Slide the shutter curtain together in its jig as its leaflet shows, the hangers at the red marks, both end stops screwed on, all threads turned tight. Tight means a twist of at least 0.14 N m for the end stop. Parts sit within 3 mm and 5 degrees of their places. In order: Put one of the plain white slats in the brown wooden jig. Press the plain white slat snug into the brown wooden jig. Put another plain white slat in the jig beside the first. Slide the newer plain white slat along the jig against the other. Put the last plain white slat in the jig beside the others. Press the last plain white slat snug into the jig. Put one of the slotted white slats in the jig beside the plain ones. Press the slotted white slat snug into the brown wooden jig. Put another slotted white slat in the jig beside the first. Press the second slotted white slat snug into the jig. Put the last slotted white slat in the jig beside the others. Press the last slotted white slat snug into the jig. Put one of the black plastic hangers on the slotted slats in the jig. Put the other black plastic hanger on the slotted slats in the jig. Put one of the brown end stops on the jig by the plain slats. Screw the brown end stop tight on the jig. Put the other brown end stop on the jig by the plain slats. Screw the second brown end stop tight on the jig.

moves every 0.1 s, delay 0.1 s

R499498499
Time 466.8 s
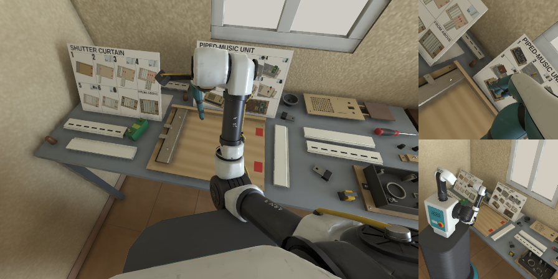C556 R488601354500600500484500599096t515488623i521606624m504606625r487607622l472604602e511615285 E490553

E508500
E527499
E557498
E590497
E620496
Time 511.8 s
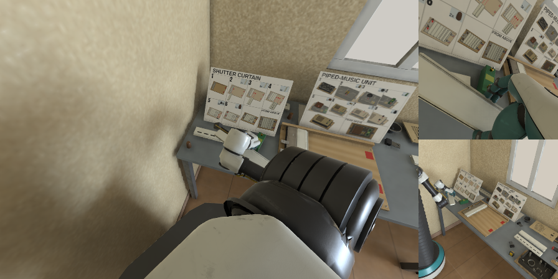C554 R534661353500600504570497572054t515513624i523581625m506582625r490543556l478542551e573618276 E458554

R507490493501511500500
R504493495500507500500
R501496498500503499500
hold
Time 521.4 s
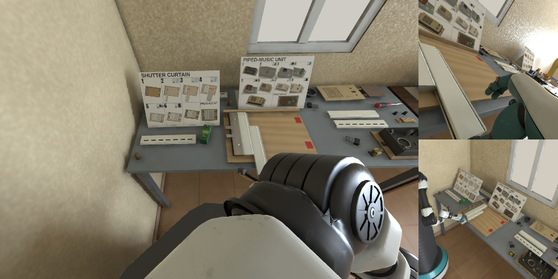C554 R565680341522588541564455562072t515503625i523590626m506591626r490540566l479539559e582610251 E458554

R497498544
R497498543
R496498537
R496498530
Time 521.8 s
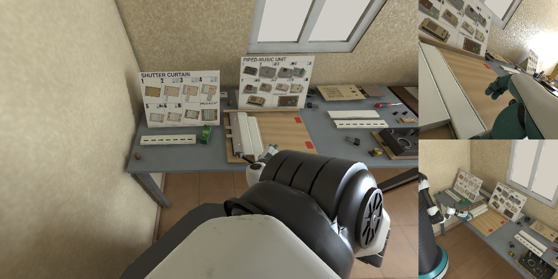C554 R564680356522588541564455562072t515503625i523590626m506591626r490540566l479539559e580613261 E458554

R496498520
R496498514
hold
hold
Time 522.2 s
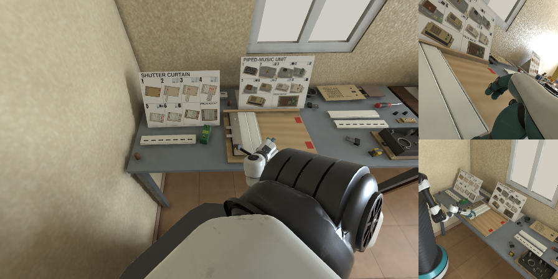C554 R563679364522588541564455562073t513502624i523590626m506591626r490540566l479539559e578615268 E458554

R498499501t503501500
hold
R499498500t504502500
R499493495
R499487490
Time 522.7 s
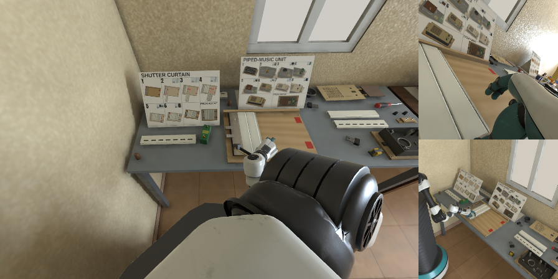C554 R563679364522588541564455563073t513502624i523590626m506591626r490540566l479539559e578615269 E458554

R498477490500499500500
R498470495500498499500t500498500i500501500m500501499
R495475506499494498500t499498500
R492485517498489497500m500501500
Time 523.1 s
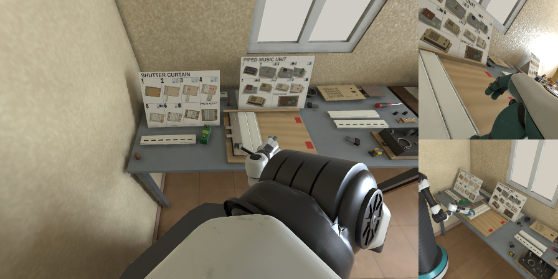C554 R563671361522588542563454563072t516504624i523591626m506591626r490540566l479539559e584609268 E458554

R489492528497483496500t499499500
R487495534496478495500
R487497532496479495500
R488498527497483495500
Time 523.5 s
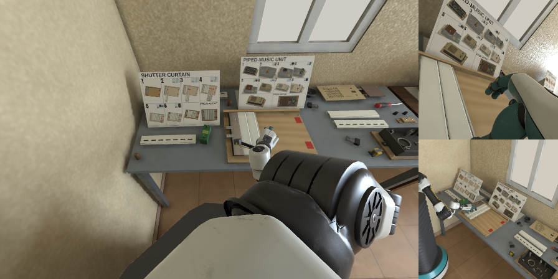C554 R559667371517589542545455577075t515502624i523591626m506592625r490540566l479539559e588603277 E458554

R490498521498487496500
R491498519497487497500
R489499525496483496500
R486501534495479494500
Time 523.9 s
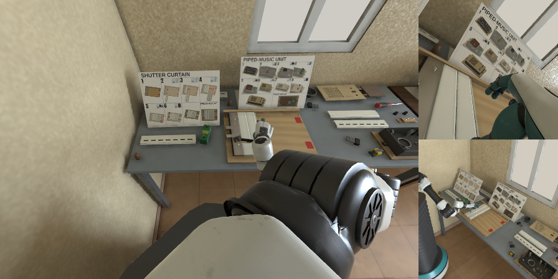C554 R555667380514590542524456587075t515502624i523591626m506592625r490540566l479539559e589600284 E458554

R485504540493476493500
R485504540492476494500
R487503532493480495500
R490501521496486497500
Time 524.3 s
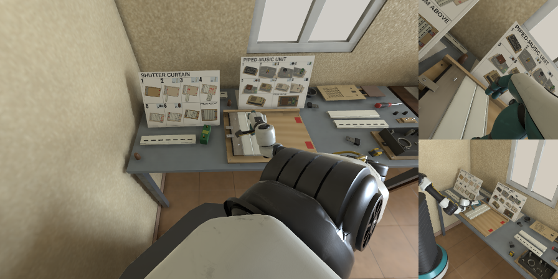C554 R549670397508593536488466593075t515502624i523591626m506592625r490540566l479539559e584601294 E458554

R494500510498492499500
hold
hold
hold
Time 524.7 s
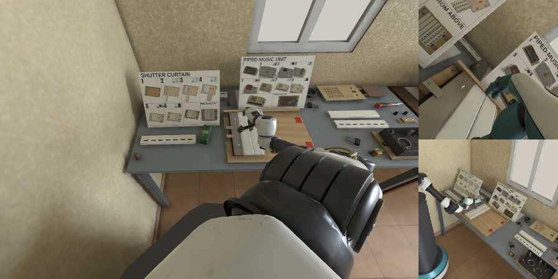C554 R547670401506594534478469592075t515502624i523591626m506592625r490540566l479539559e583602296 E458554

hold
hold
B499499500
B499496499
B498493498
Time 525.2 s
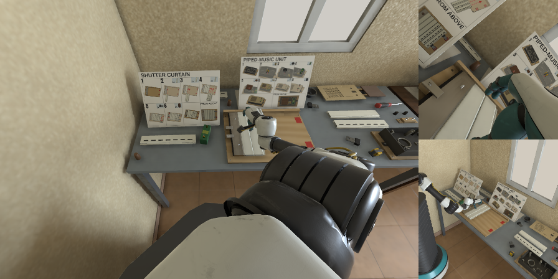C554 R548670401507594534478468592075t515502624i523591626m506592625r490540566l479539559e583602296 E458554

B496490498
B495487497
B494484497
R499498499 B493482496
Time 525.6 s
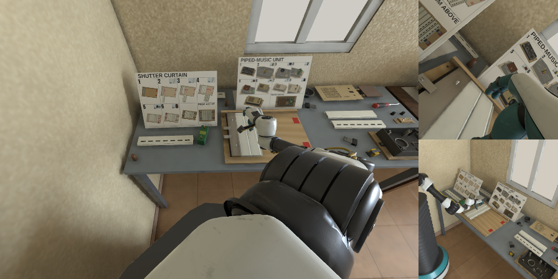C554 R548670401507594534478468592075t515502624i523591626m506592625r490540566l479539559e583602296 E458554

B492479496
B492477495
B491475494
B490472493
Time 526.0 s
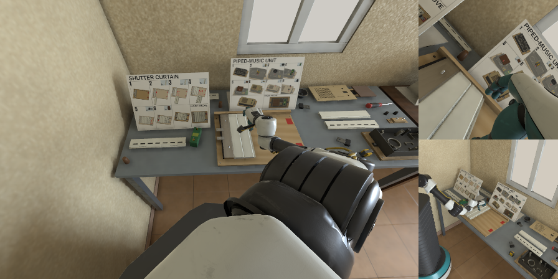C554 R548670401506594534478468592075t515502624i523591626m506592625r490540566l479539559e583602296 E458554

B489470493
B488468493
B487466493
B486464492
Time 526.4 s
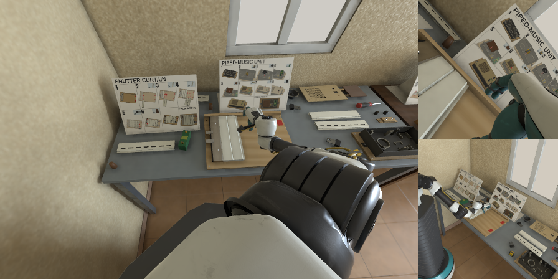C554 R548670401506594534478468592075t515502624i523591626m506592625r490540566l479539559e583602296 E458554

B486463492
B486462492
B485460491
B485459491
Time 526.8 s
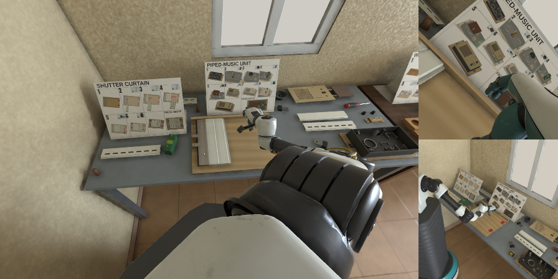C554 R547670401506594534478468592075t515502624i523591626m506592625r490540566l479539559e585602296 E458554

B484459491
B484459491
B484457491
B484457491
